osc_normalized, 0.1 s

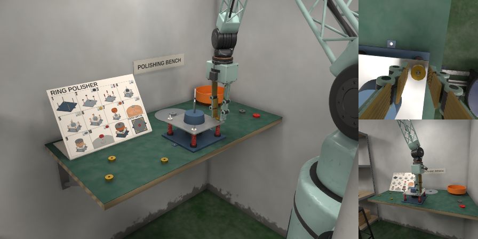R 711 -360 125, 0 0 -100, -100 4 0, 39. Base. Camera -85 608 625, 68 -62 -39, -67 -74 1

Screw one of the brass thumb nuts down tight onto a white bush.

[0.000, 0.000, 0.000, 0.000, 0.000, 0.247, 0.56, 0.000, 0.000, 0.000]
